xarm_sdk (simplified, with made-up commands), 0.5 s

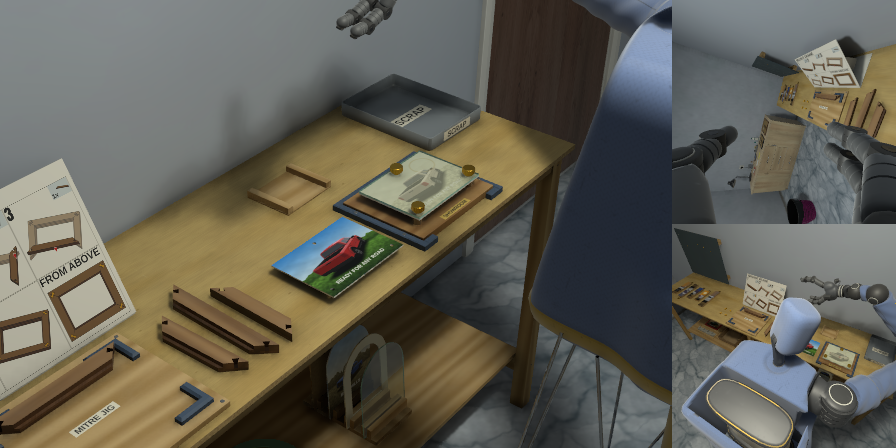R 569 108 555, 8 93 -35, 20 -36 -91, 116, tips 0 -73 177, 15 66 178, -15 66 178. Base. Camera -494 1402 1253, 53 -63 -56, -76 -65 0
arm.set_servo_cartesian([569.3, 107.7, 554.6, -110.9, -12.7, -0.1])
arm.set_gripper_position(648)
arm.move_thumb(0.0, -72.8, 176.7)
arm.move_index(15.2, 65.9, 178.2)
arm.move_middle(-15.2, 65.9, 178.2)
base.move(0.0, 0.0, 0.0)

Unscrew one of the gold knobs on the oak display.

arm.set_servo_cartesian([569.5, 57.7, 468.7, -135.8, 34.0, -33.2])
arm.set_gripper_position(442)
arm.move_thumb(0.0, -56.6, 176.7)
arm.move_index(15.2, 42.8, 178.1)
arm.move_middle(-15.2, 42.8, 178.1)
